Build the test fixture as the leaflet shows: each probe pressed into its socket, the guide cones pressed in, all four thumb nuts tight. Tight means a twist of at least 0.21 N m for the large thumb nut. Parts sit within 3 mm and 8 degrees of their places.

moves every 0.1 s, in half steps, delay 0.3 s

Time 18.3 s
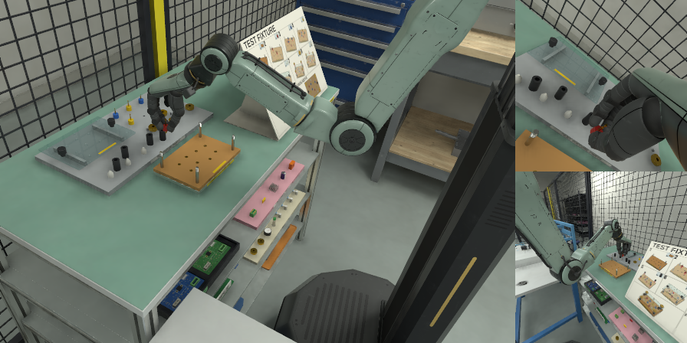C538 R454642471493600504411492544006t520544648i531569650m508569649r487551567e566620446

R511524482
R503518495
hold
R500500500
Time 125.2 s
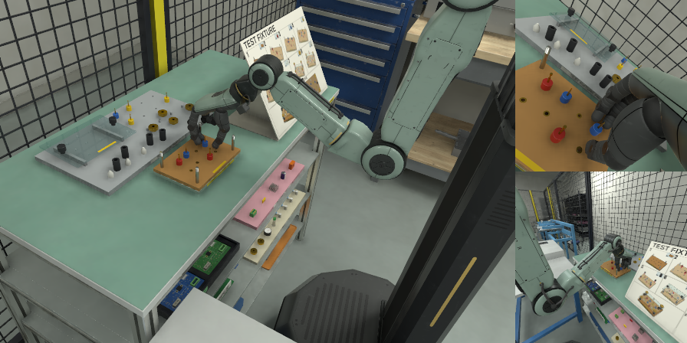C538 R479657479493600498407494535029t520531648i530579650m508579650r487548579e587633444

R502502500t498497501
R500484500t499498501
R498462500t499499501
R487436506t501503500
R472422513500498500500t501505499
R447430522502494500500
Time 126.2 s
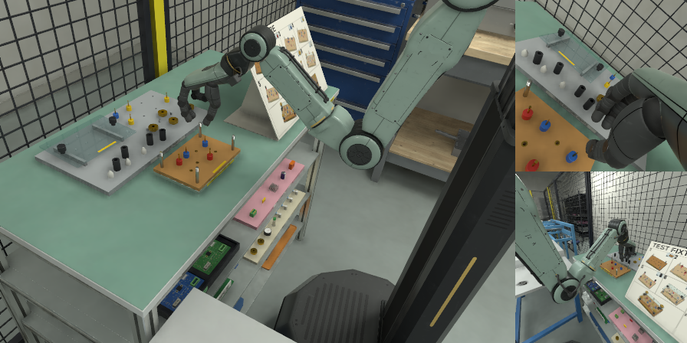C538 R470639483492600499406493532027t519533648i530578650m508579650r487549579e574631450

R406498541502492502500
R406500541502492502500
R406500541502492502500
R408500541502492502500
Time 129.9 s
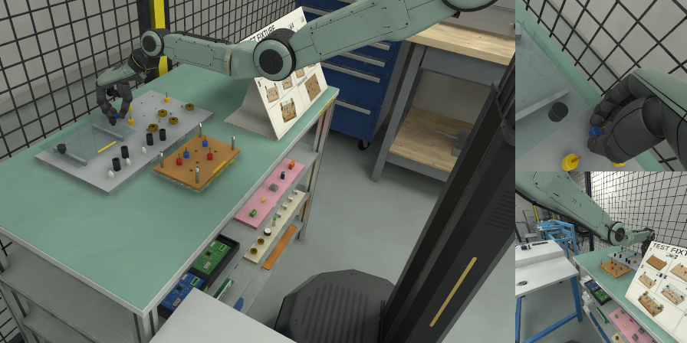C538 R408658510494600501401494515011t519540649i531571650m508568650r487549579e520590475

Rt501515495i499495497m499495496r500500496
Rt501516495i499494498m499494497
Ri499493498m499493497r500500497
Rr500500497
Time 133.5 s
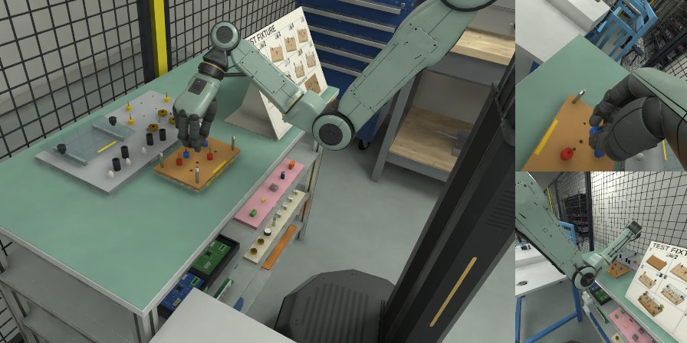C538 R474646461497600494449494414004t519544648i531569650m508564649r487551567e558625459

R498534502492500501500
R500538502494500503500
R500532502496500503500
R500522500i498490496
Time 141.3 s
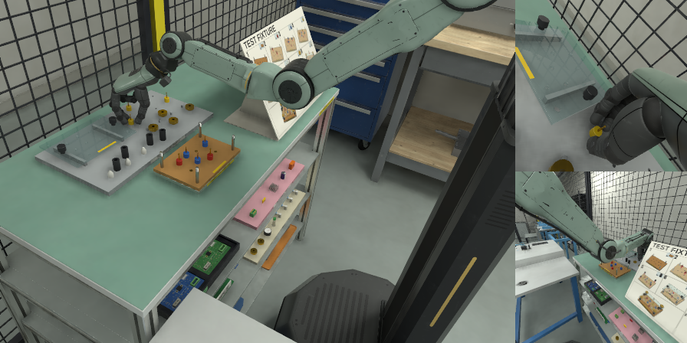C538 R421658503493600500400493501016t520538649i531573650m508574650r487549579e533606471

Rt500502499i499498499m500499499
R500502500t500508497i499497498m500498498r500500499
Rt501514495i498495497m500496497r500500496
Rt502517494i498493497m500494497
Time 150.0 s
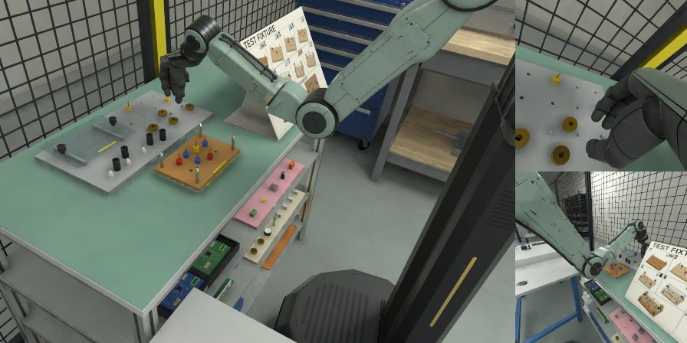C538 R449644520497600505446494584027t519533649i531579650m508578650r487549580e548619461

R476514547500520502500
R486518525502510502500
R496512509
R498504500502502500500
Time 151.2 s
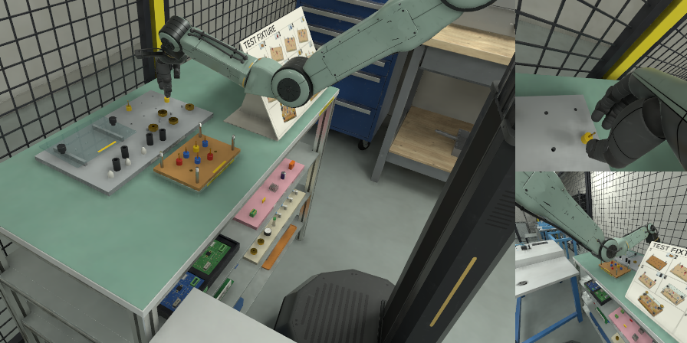C538 R440652539498600505470494595027t519533649i531579650m508578650r487549580e532605471

R500510500
R500502500
Rt500501500i500499500m500498500
Rt500504500i500496500m500495500
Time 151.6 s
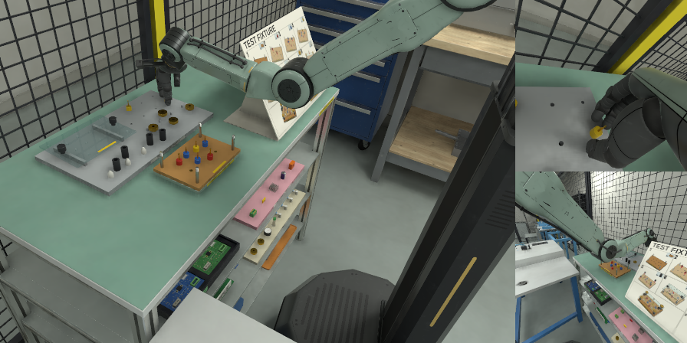C538 R440658539498600506470494595027t519533649i531579650m508578650r487549580e532605471

Ri500496500
Rt500504500i500496500m500495500
Rt500504500i500496500m500495500
Rt500504500i500496500m500495500
Rt500504500i500495500m500495500
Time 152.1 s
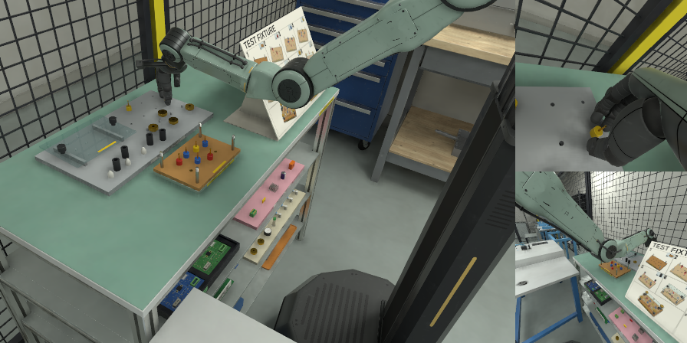C538 R440658539498600505470494595019t519536649i531575650m508574650r487549580e532605471

Rt500504500i500495500m500495500
Rt500502500i500495500m500500499
Rt500499500i500495500m500501499
Rt500504499i499499500m500497499
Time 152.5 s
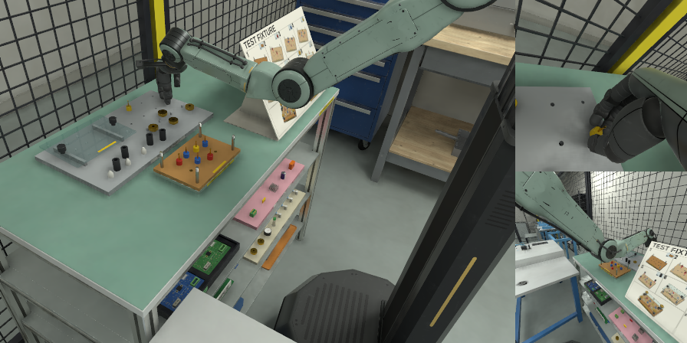C538 R440658539498600506470494595010t519540649i531570650m508568650r487549580e532605471

Rt501509497i499498498m500493498r500500498
Rt501513497i499496498m500493498r500500496
hold
Rr500500496
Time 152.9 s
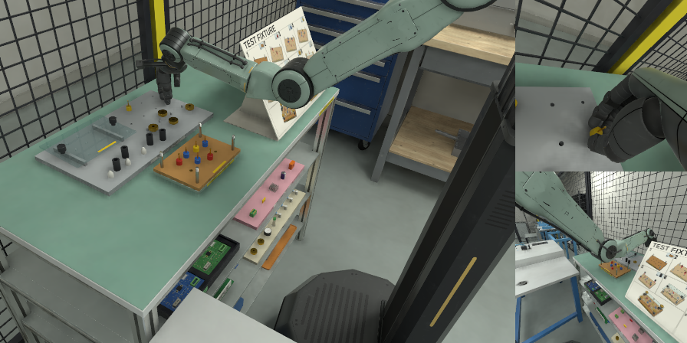C538 R440658539498600506470494595008t519541649i531567650m508568650r487549580e532605471

Rt500510497r500500497
Rr500500497
R500498500r500501497
R500486500
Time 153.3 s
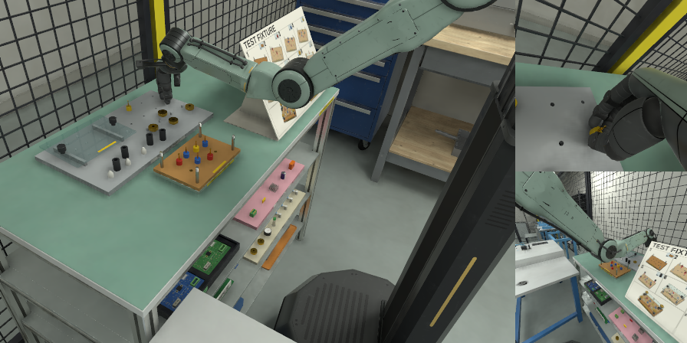C538 R440659539498600506470494595006t520543649i531568650m508567650r487549575e532605471

R500470500r500501497
R502450498500498500500
R504438489500494500500r500501497
R512448467500482500500t500511496i498495498m499493497
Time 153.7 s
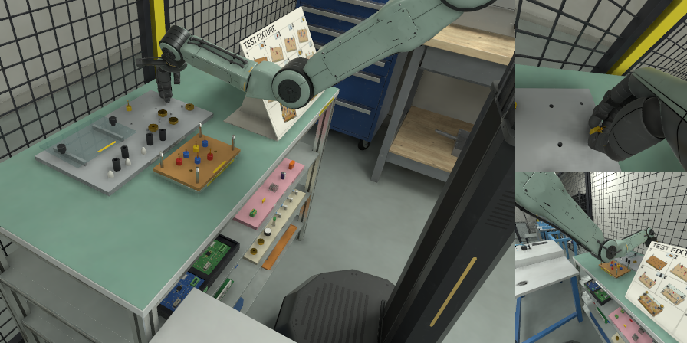C538 R440656539498600506470494595006t520543649i531568650m508567650r487550571e532605471

R519468446500470500500t501512496i498494498r500501498
R523484437500464500500t501514495i498493497m499492496
R525494435500464498500
R525500435500464498500
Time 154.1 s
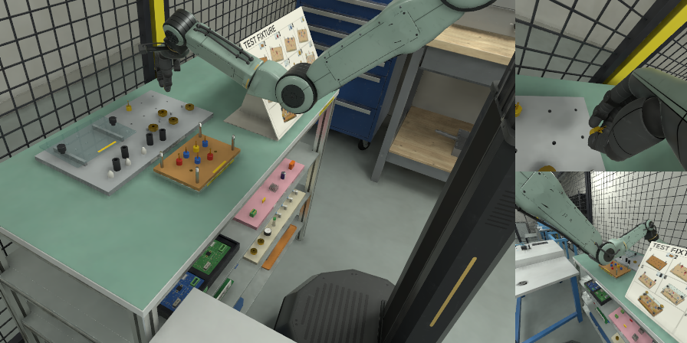C538 R442645534497600506460493592006t520543649i531568650m508567650r487551568e535608470

R523502437498462498500m500493497
R523502437498462498500
R523500435498464500500
R525500435498464500500
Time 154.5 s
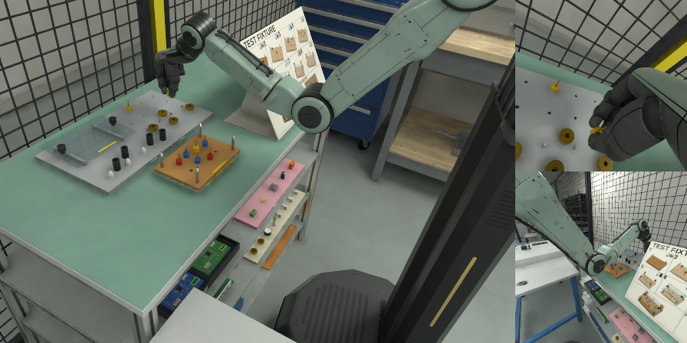C538 R447643520496600506437493577006t520543648i530567650m508567650r487551567e545617464

R525502435498464498500
R523502435498462498500
R523500435498462500500
R523500435498464500500
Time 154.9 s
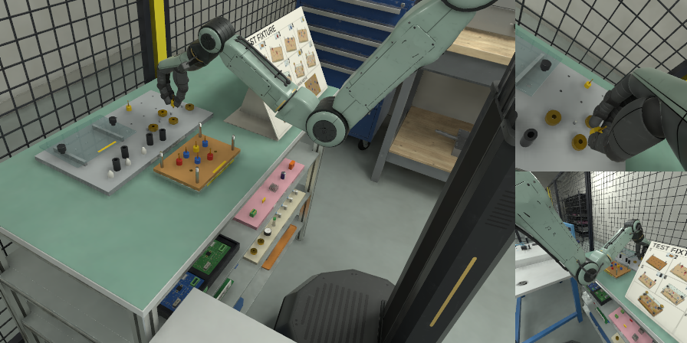C538 R452643505494600504418493556006t520543648i530568650m508567650r487551567e554623459

R523502435498464498500t500514496
R523502437498464498500
R523500437498462500500
R525500435498462498500
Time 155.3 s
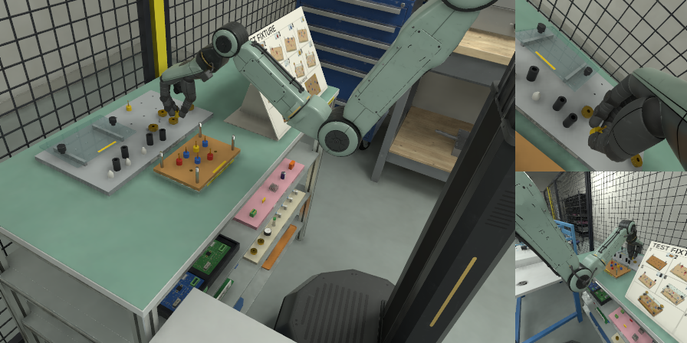C538 R458643491493600502405493531006t520543648i530568650m508567650r487551567e561626455

R523500435498464498500
R523502435498464498500
R523502435500462500500
R523502435500462500500
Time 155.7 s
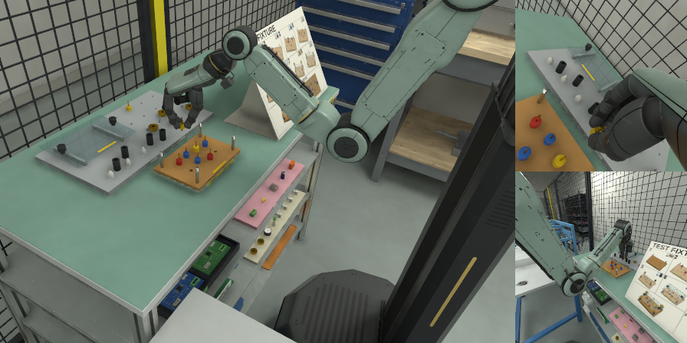C538 R463642476493600500400493503006t520543649i530567650m508567650r487551567e566628452

R523502435498464498500
R522504441498468498500t499514495
R517508450498472498500
R512514465498480498500
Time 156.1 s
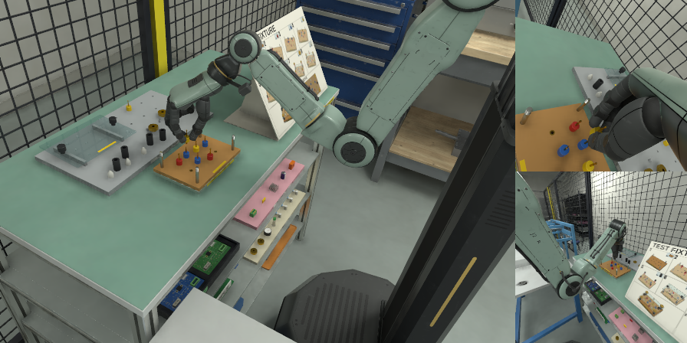C538 R468643462493600499403493475006t520543649i530567650m508567650r487551567e570630450

R507518481498488498500
R503512491t499512496i499495498m500494497
Rt499510497i500496499m500495498r500501500
R500500500
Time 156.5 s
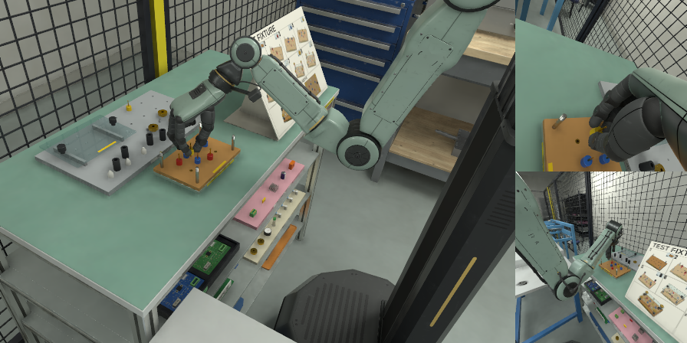C538 R472645452494600498409494458006t519543648i530567649m508567650r487551567e572630448

hold
R500502500
R500518500502498502500
R500534500504498501500
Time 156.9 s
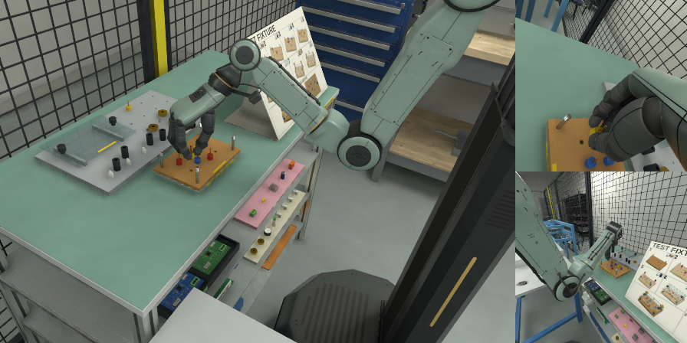C538 R472646451495600497410494457006t519543648i531568650m508567650r487552567e572631448

R500536498504500499500
R498532498i499495498m499493497
R500524500502500502500t499511496
R502514500
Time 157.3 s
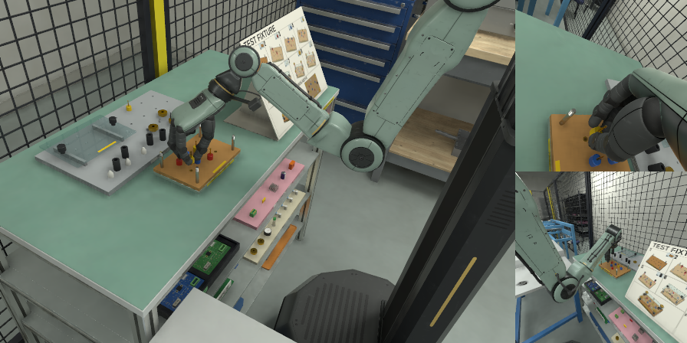C538 R472651452494600499410494456006t519543648i531567650m508567650r487552567e574631447

R502510500
R500512500t500513496i498495498m500493497
Rt501514496m500492497
hold
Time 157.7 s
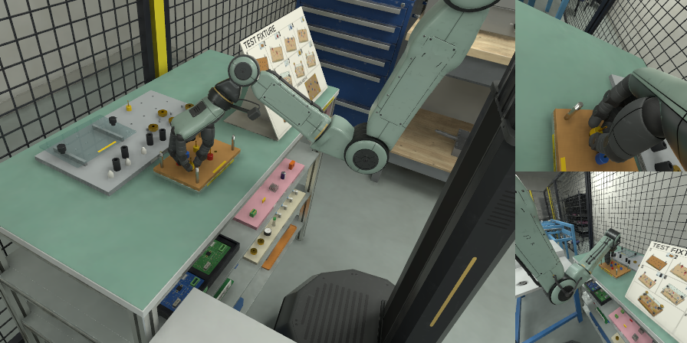C538 R472655451494600500410494456005t519543648i531567649m508567650r487552567e576631446

Ri499494498
hold
R502508500t501517495i498493498m500491496
R502514500t501521493i498490497m499489495
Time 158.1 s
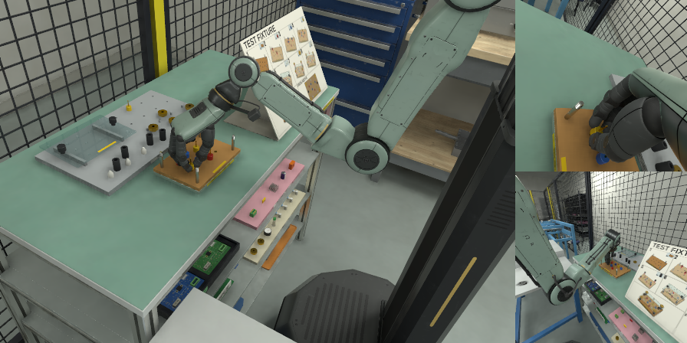C538 R471655452493600500410494456005t519543648i531567649m508567650r487552567e577632446

R502520500t502522492i498490496m499488494
R504522499
R504524499
R502522500i497490496
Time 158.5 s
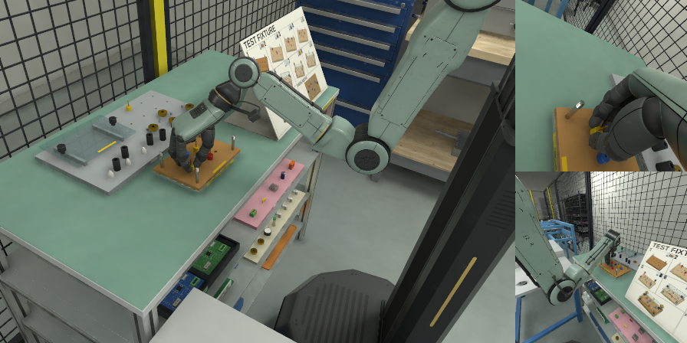C538 R472656452493600500410494456004t519544648i531567650m508567650r487552567e577632446

Rt503522492
hold
hold
R500512500
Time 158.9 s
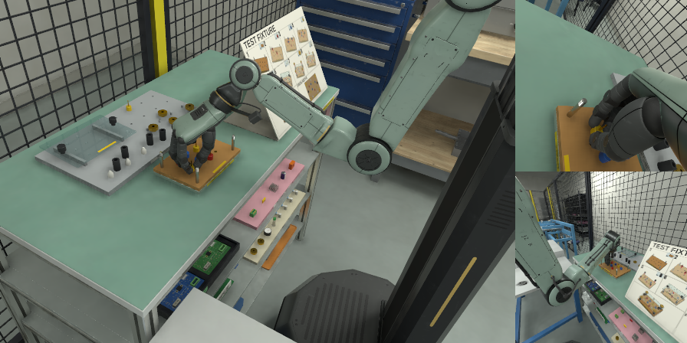C538 R472657452493600500410494456004t519544648i531567649m507566650r487552567e578632446

R500504500t502516494i498492497m500491496
Rt501506498i499497499m500497499
Rt499500500i500501500m500501500
R502502500t500499500
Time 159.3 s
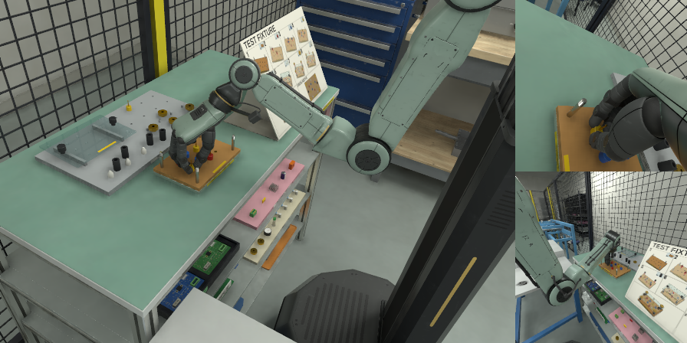C538 R472657452494600500410494456004t519544648i531568650m507566650r487552567e577632446

Ri500501500m500501500
Rt500499500
Rt500497500i500503500m500503500
Rt500492500i500507500m500509500r500498503
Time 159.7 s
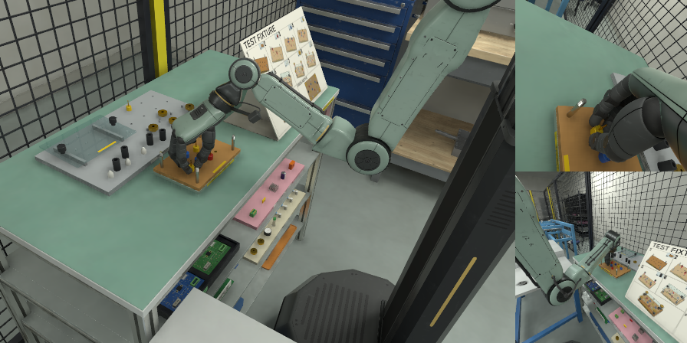C538 R472657452494600500410494456007t519543648i531570650m507568650r487552567e577632446

Rt500488500i500510499m500513499r500497507
Rt500488501i499507500m501509500r500497508
Rt500490501i500502500m501503500r500498507
Rt500492501m500499500r500499505
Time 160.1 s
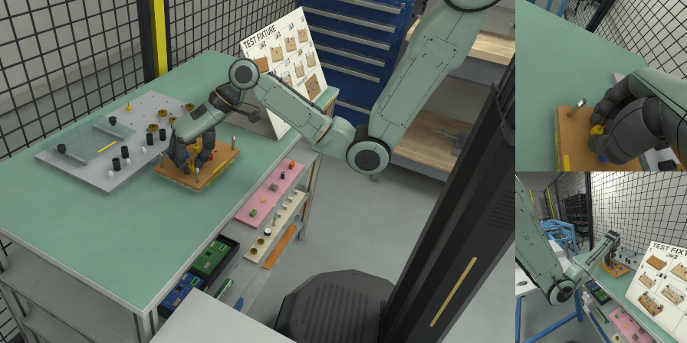C538 R472657452494600500410495456016t519539647i531575650m507574650r487551569e577632446

Rm500498500r500500504
Rt500495501
hold
Rt501497501
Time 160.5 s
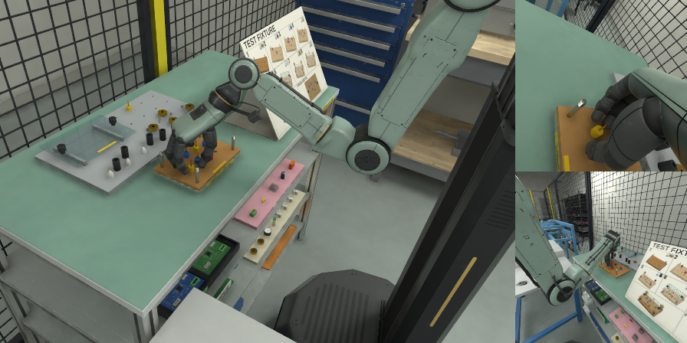C538 R472657451494600500410495456030t519531648i531579650m508580650r487548578e577632446

Rt501498501
R500502502
R500484500t501499501
R498464502500502500500t500499501
R490444512500506500500t500503500
R479438528500512500500t500505499
R460460550498522500500
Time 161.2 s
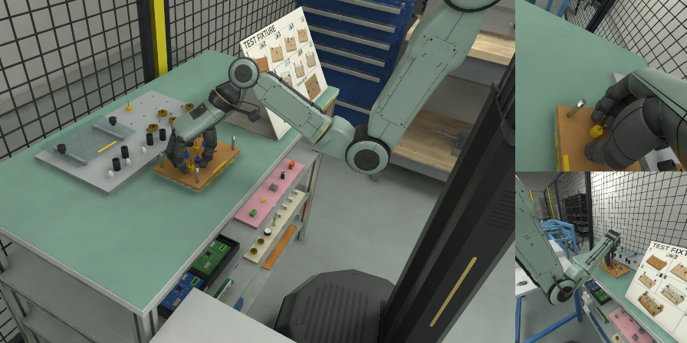C538 R472655452494600500410495456031t520529649i531578650m508579650r487548579e577632446

R443484567498530500500
R439498576500532500500t499501500
R437500576500534500500
R439500576500534502500
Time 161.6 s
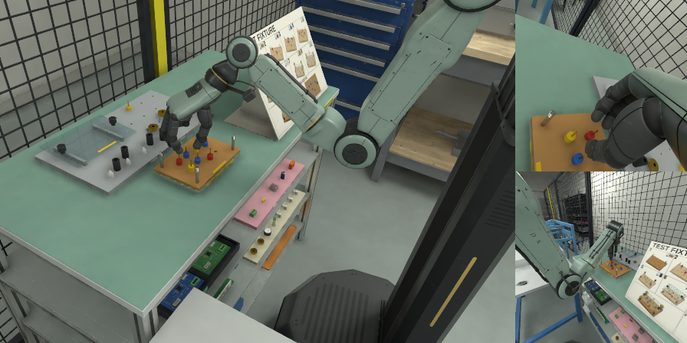C538 R467644458494600500406494466027t520533648i531578650m508579650r487548580e569630449

R439500576500534502500
R437502576500534502500
R437502576502534502500
R439500576502534502500
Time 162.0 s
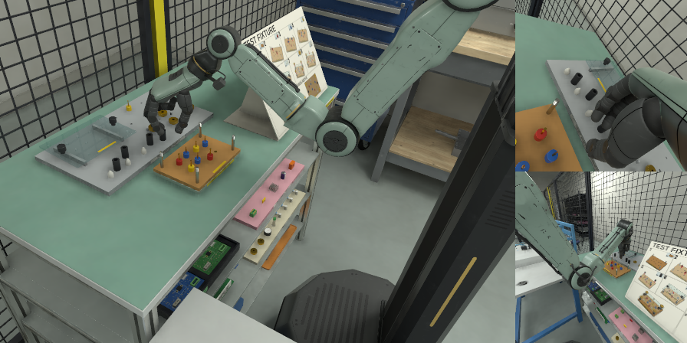C538 R453644475495600501401495490026t519534648i531578650m508579650r487548580e558625455

R439500576500534502500
R439500576501534504500
R437500576503534504500
R437502576502534502500
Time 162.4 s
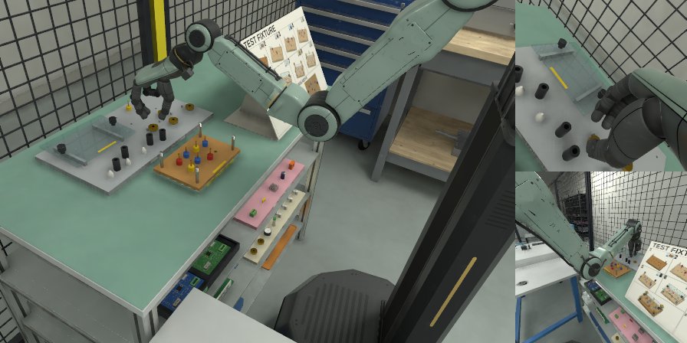C538 R439644492495600501401495516026t519534648i531578650m508579650r487548580e547619461

R438502574502534502500
R445502567502530502500
R455506557502526502500
R472514536503518504500
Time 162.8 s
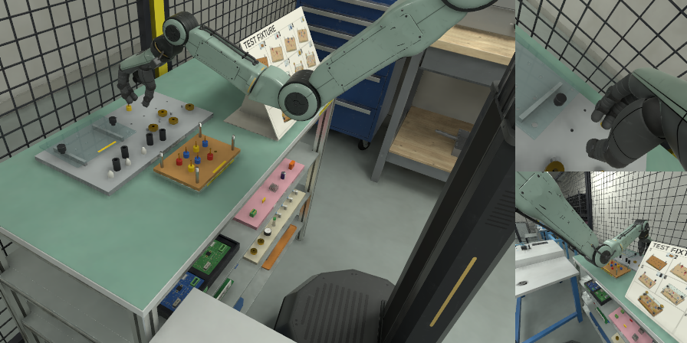C538 R425644509495600502409495541026t519534648i531578650m508579650r487548580e534609467

R485518517503508504500
R495514505
hold
hold
